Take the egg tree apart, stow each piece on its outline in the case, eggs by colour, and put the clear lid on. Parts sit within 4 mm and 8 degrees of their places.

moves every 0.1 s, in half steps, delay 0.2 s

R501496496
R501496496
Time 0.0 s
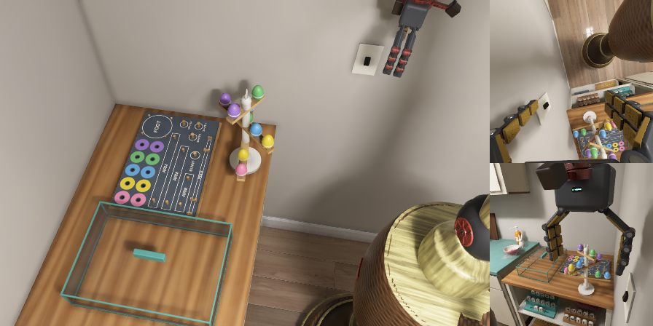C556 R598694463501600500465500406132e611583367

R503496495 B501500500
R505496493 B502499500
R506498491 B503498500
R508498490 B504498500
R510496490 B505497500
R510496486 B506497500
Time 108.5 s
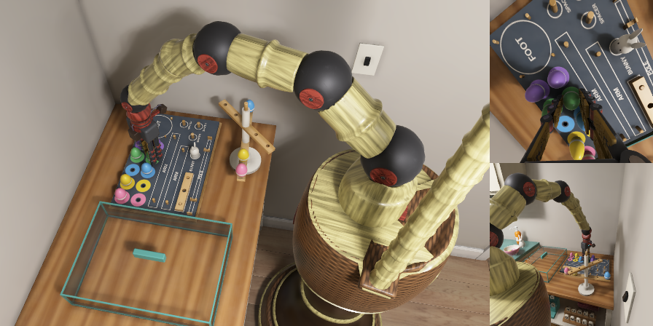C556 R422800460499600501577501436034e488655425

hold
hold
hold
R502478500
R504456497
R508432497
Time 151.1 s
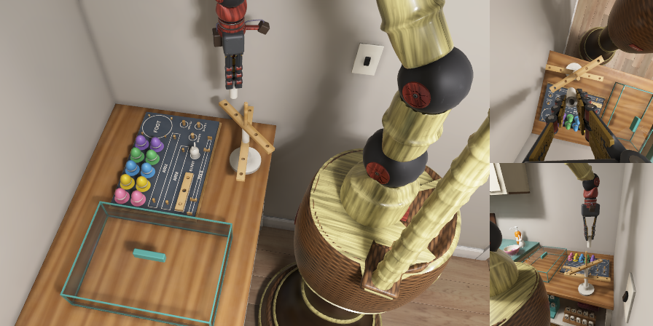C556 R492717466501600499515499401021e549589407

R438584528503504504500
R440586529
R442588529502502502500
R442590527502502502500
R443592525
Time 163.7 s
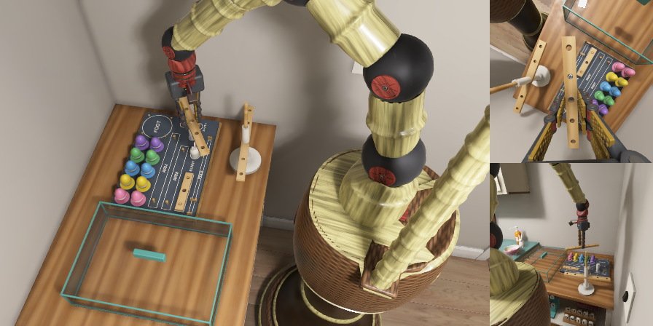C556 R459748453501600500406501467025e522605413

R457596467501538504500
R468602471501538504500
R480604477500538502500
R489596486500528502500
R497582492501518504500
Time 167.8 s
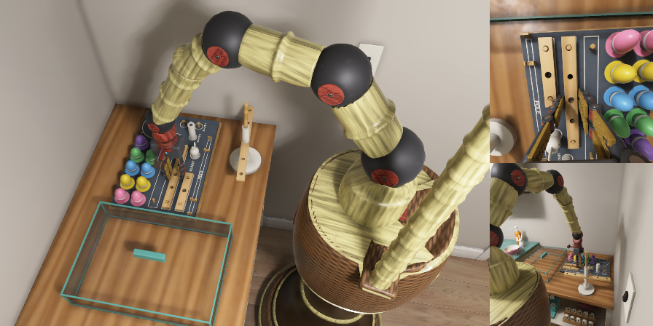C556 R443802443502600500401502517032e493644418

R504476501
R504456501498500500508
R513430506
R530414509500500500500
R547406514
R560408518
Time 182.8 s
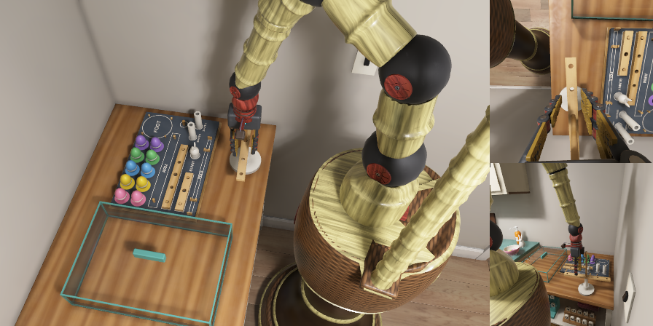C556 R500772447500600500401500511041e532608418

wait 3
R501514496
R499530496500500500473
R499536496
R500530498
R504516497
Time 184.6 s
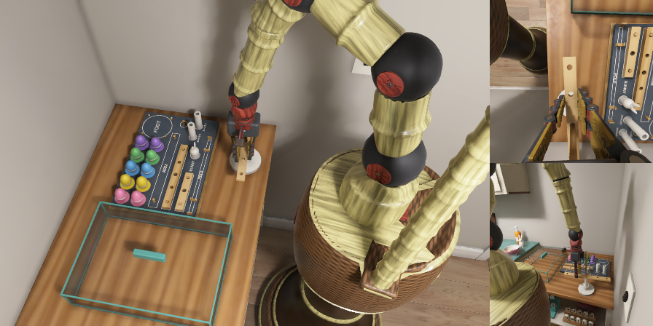C556 R499780446500600500401500511025e528613421

R502444500
R504424497
R502404498
R502392498
R502386500
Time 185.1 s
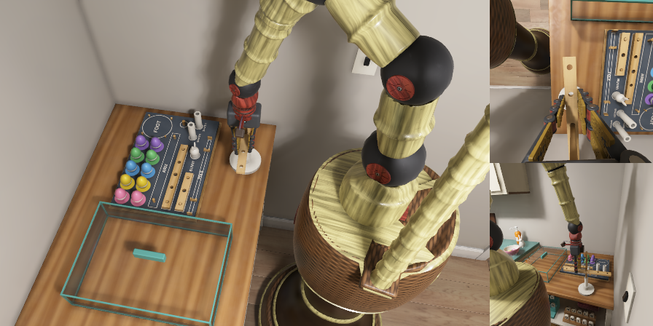C556 R500768446500600500401500511025e534606416

R500386500
R500386500
R500386500498498498500
R502386500498496498500
R500388500500492500500
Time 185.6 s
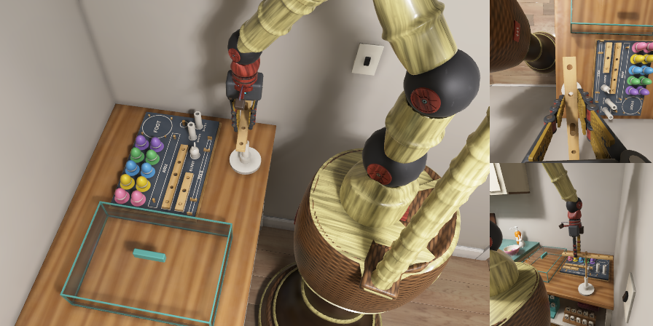C556 R499738446500600501401500511025e550591402

R494398501500482500500
R487412504500470498500
R473440509500462498500
R464464513500462498500
R460490513498462500500
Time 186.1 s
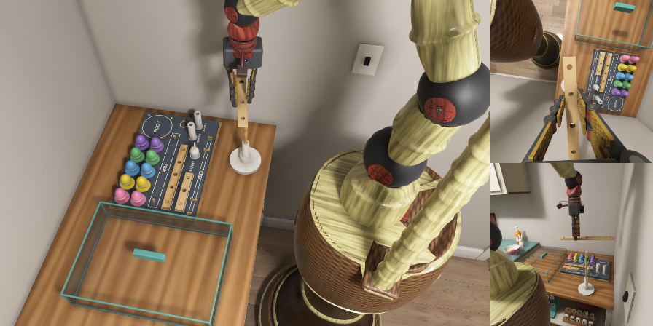C556 R498714447499600500400499498025e562583391

R462506513500462500500
R466518512500462502500
R467520510500462502500
R469522510500462502500
R469526510502462502500
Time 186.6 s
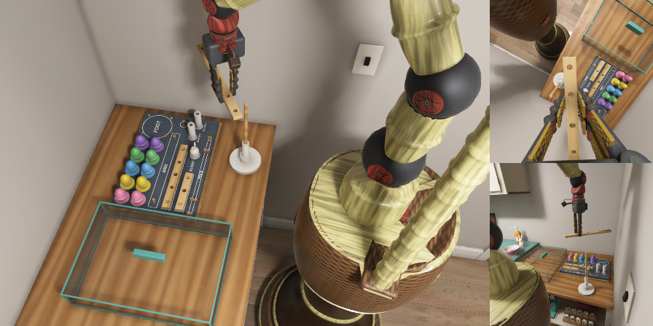C556 R486713450500600499408500460025e555584396

R469528510502462502500
R467528510500462502500
R469526510500462502500
R471528509500462502500
R473528509502462502500
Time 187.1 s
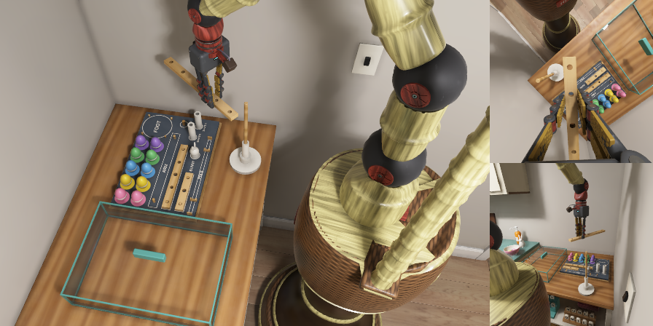C556 R478720453500600500426500433025e546588402

R473530509502462502500
R473530507500462502500
R471530507500462502500
R471530507500462502500
R473530509500462500500
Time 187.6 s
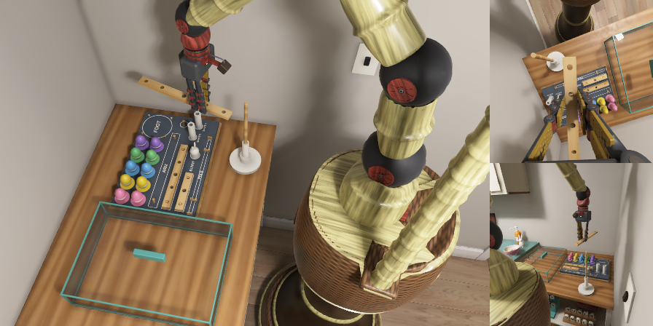C556 R469730456500600499457500410025e537594407

R475530509502462500500
R473530509502462502500
R475532507500462502500
R473532507500462502500
R473532507500462502500
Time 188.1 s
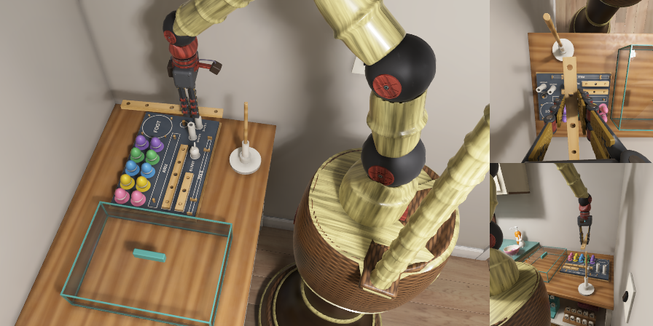C556 R461739458501600500491500400025e528600412

R475530509500462502500
R475532509500462502500
R477532506500462502500
R475532507502462502500
R477534506502462502500
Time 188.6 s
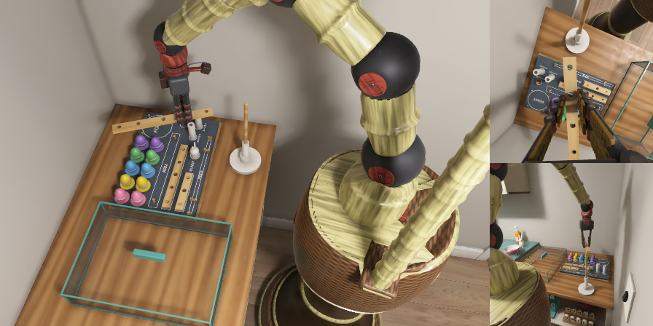C556 R454749461501600499527499404025e520608417

R477534506500462502500
R479534506500462502500
R479534508500462502500
R481536506500462502500
R481536506500462502500
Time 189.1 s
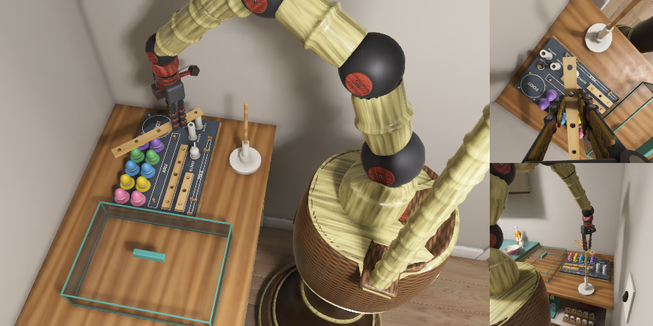C556 R447759462501600500559500419025e512616420

R481536506500462502500
R483538505500462502500
R483538505500462502500
R485538505502462502500
R484540503502462502500
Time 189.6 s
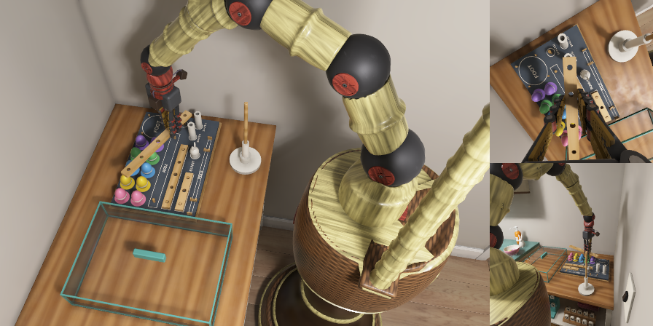C556 R441769464500600499583500445025e506625424

R486548503500462502500
R486556503500464502500
R491564504500472502500
R494566501500480500500
R498552500500488502500
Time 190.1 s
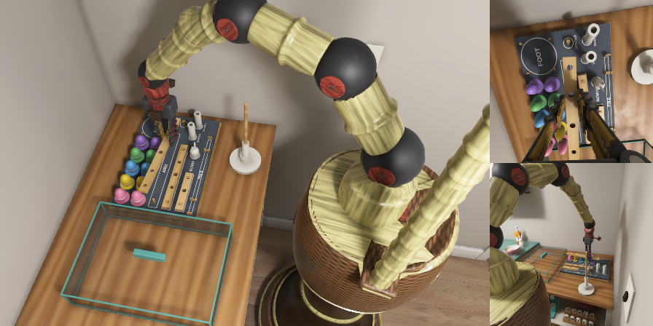C556 R437783466500600500597500476025e499636427

R500534500
R502516500
R502508498
R502502498
R502500498
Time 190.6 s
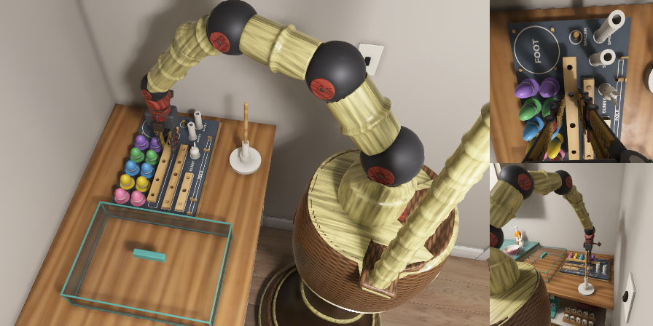C556 R436795466499600500599501483025e496645429

hold
hold
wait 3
R502502500
R500510500
R500518498
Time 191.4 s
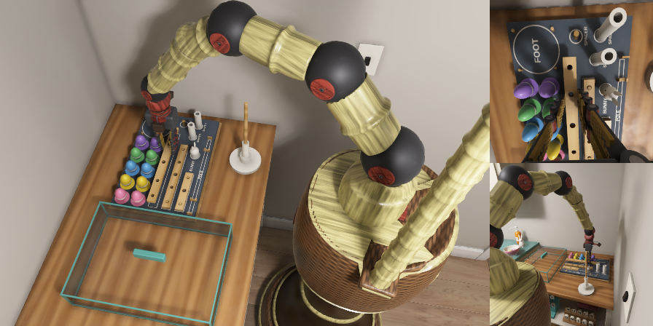C556 R436795466499600500599501483025e495646429

R500522498
R502520500
R504516499
R502506500
hold
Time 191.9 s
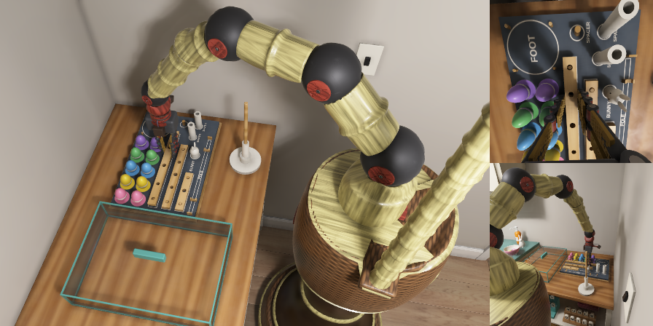C556 R436800466500600500599500483025e494650430

hold
R502498498502500500510
R502498498502500500506
R502498498500500500500
hold
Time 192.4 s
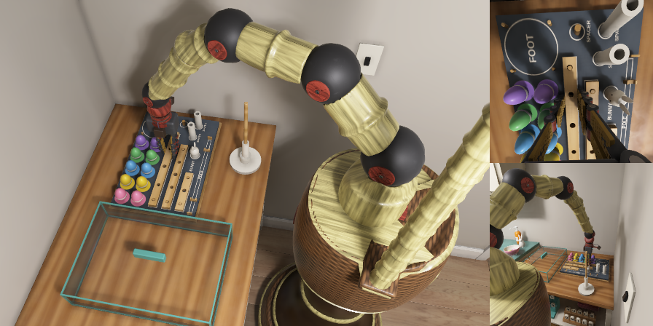C556 R436802466499600500599501483025e493651430

hold
hold
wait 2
R502478500
R504456499502500500503
R506428497508502497500
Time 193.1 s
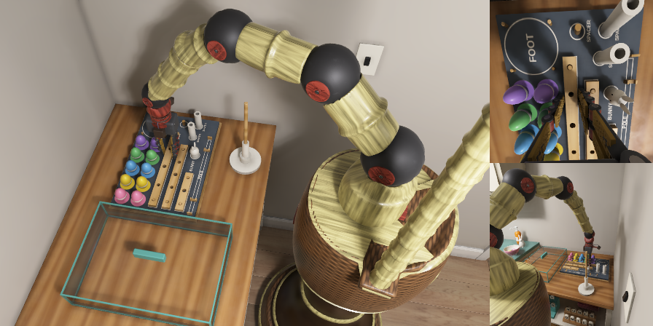C556 R436802466500600500599500483031e493651430

R513416494515502493500
R517418491526504489500
R524432486532504486500
R529444482536504485500
R533450482538504487500
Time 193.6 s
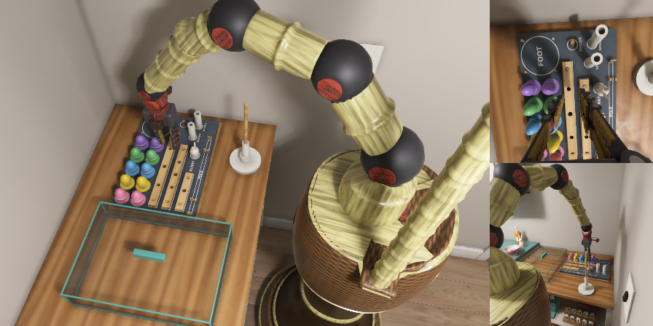C556 R437787466502600508598499482033e497638423

R541456478538506487500
R546462475538506485500
R548468475538504485500
R550472473538504487500
R552476472538504487500
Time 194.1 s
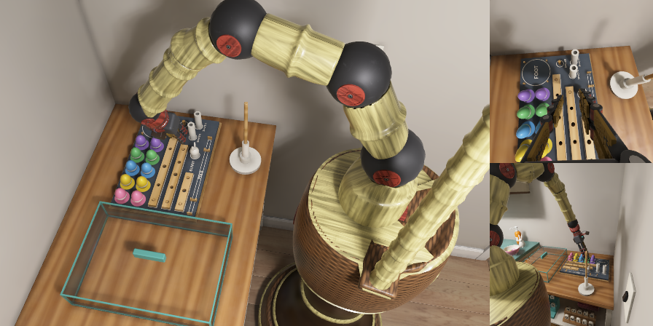C556 R447773460515589542597495476034e499629407

R554478472538504487500
R556482474539504489500
R554484474539504489500
R556486474539504489500
R556486474539504489500
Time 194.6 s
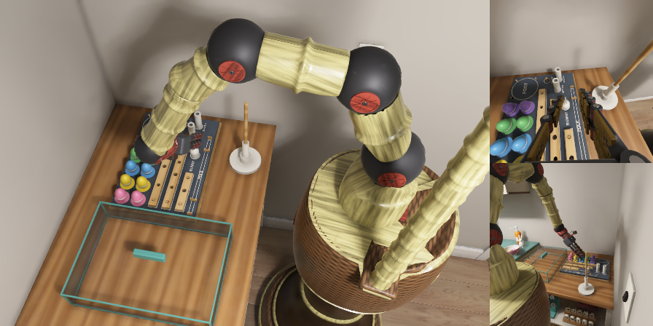C556 R460768453525568568596494471034e498631394

R558488473541504489500
R558490473541502489500
R558490475539502489500
R561490479539502489500
R562490483539502489500
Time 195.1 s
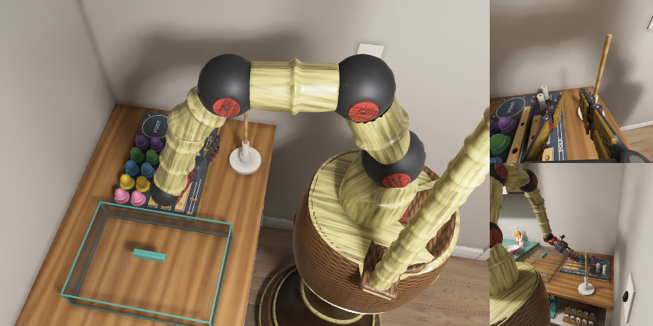C556 R474765445532538587594496467034e493641383

R565492488537502489500
R565492502531502492500
R564494517523500494500
R545494526514500497500
R527496528506500499500
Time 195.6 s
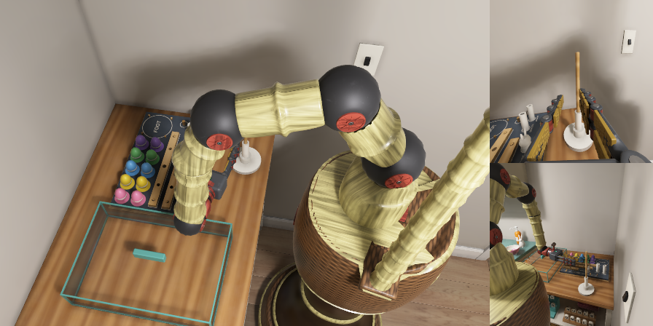C556 R489763442535507594594499465034e489656377

R514498522
R509498515
hold
hold
hold
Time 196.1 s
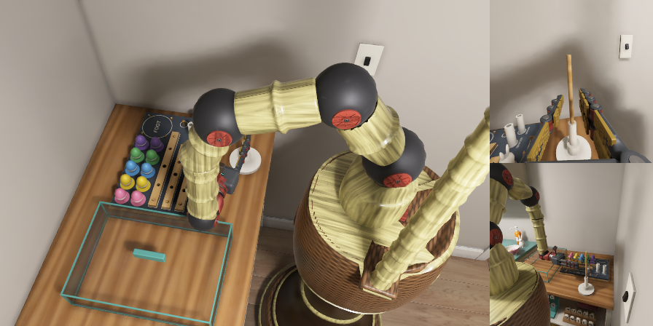C556 R496762448535500594594500465034e489659381

hold
hold
R503498504
hold
R505498503
hold
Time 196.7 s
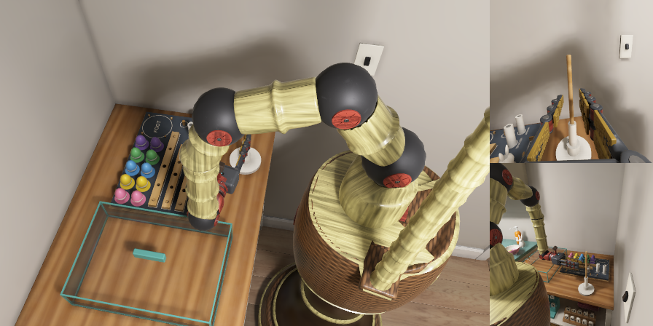C556 R496762448535500594594500465034e489659382

hold
hold
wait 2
R505498515
R509498529
R516498542
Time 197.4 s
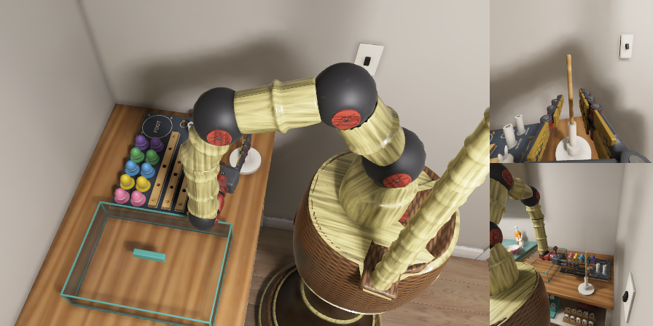C556 R496762448535500594594500465034e489659382

R518498545500500500465
R517498540
R513496526
R508496513
hold
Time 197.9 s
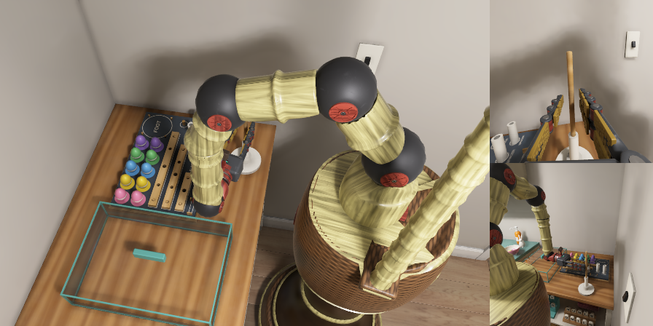C556 R499763458535500594594500465034e490659390

hold
hold
hold
hold
R502486502
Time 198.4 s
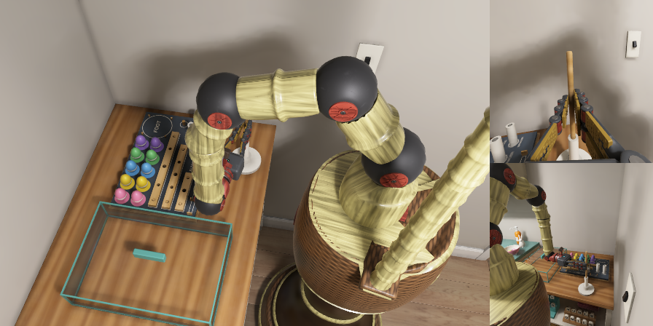C556 R500762459535500594594500465011e491659392

R502470502
R502446502
R504426501
R504406501
R502392502
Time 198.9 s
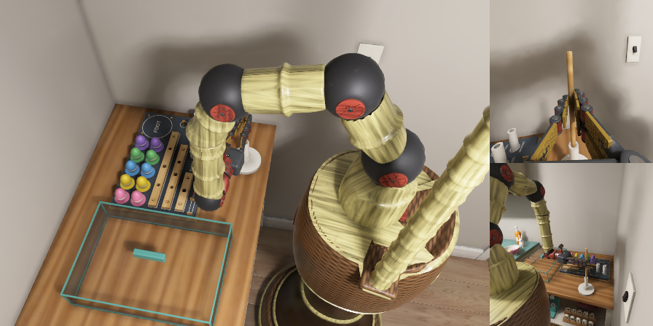C556 R500755459534501594594500466011e493653391

R502386500500502500500
R502390500496502501500e561406489
R500402498485502505500
R497416494473500509500
R490432488468498512500
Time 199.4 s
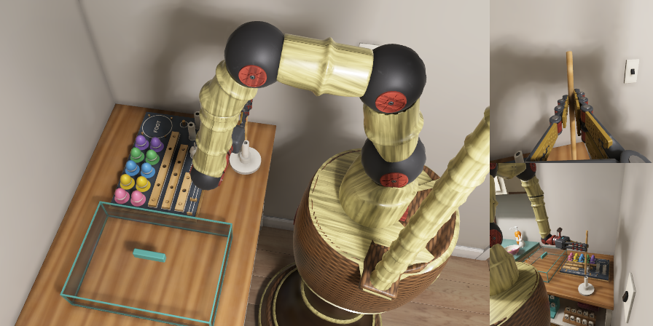C556 R500727459534504594594499466011e506627389

R485448482466498512500
R473476476465498510500
R464502472465498510500
R461524475464496513500
R464536480464494513500
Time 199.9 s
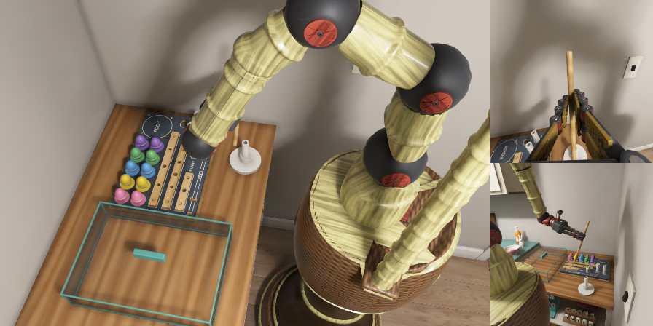C556 R496715455531532589595499468011e528603385

R471542487464494515500
R474546491462494515500
R473546495462494515500
R473548497462494515500
R473550499464494515500
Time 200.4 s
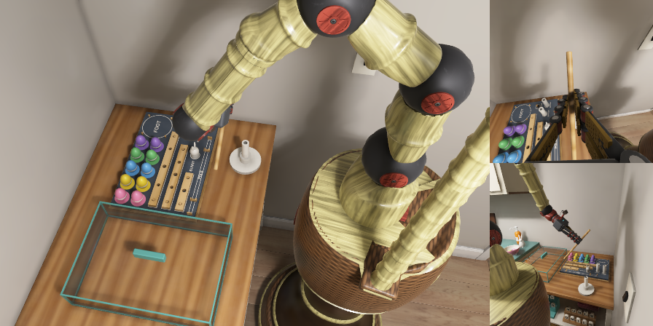C556 R486726449521565573596499473011e533598386

R474550503464494515500
R476550504464492515500
R479550506464492515500
R481550508464492517500
R483550507464494517500
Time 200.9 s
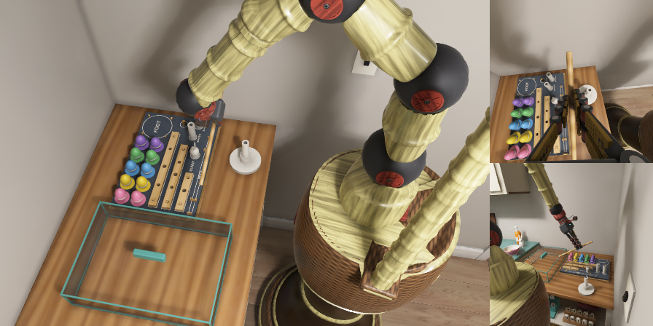C556 R478740449509587549597503478011e533597393

R483550509464494517500
R485552509464492517500
R486552511468492516500
R488552510470494516500
R486566513476496513500
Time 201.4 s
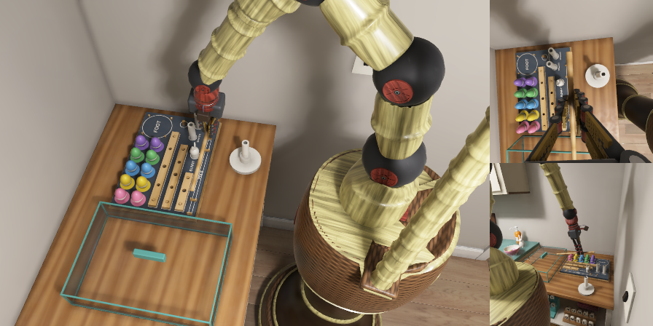C556 R472754451494598519598510482011e528599406

R482586515483496509500
R484600515491498506500
R486604515
R494596509
R498584502
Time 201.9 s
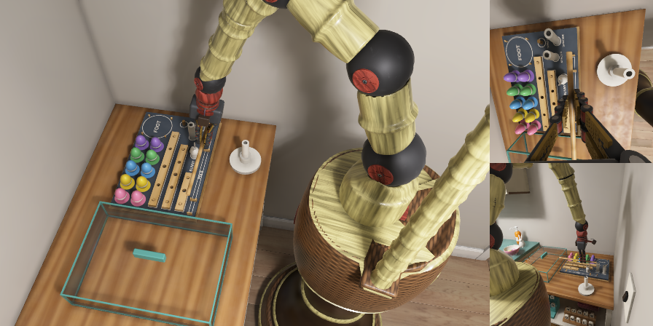C556 R467776456486599502597514483011e518612423

R502562498
R503542495
R503524495
R503516495
hold
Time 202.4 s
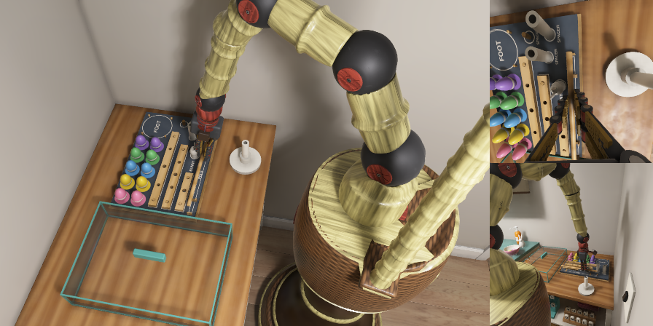C556 R466794457485599503597515483011e510628429

hold
hold
R502498498
hold
hold
hold
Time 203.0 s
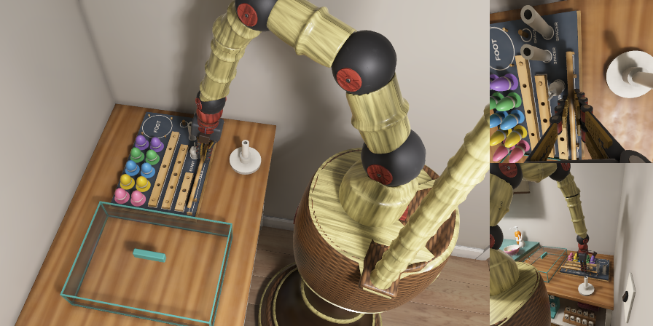C556 R466796457486599503597515483011e509631430

R501496496
hold
hold
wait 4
R502502498500498500500
R502510498
